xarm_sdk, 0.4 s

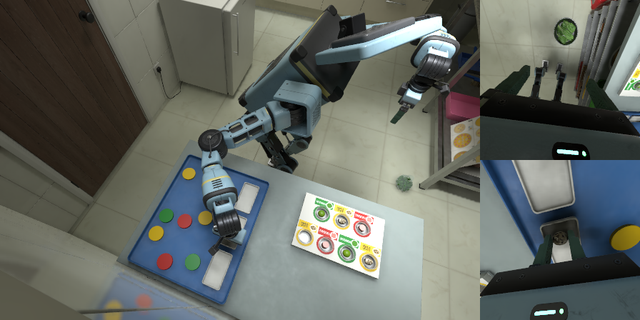R 97 -746 31, 0 0 -100, -99 -15 0, 30. L 431 -23 254, 0 0 -100, 0 -100 0, 110. Base. Camera 248 -914 1009, -27 43 -86, 85 52 0
right.set_servo_cartesian([96.7, -746.0, 30.5, 179.8, 0.0, -81.1])
right.set_gripper_position(235)
left.set_servo_cartesian([431.4, -22.8, 254.2, 180.0, 0.0, 0.0])
left.set_gripper_position(850)
base.move(0.0, 0.0, 0.0)

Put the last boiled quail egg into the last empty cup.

right.set_servo_cartesian([138.1, -720.3, 83.3, 179.7, 0.0, -81.1])
right.set_gripper_position(220)
left.set_servo_cartesian([431.3, -23.0, 254.3, 180.0, 0.0, 0.0])
